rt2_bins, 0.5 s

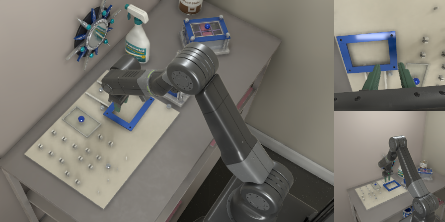R 640 -60 119, 11 0 -99, -8 100 -1, 36. Base. Camera 78 642 1445, 26 -49 -83, -82 -57 8

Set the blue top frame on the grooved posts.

0 128 135 97 128 128 128 171 128 128 128
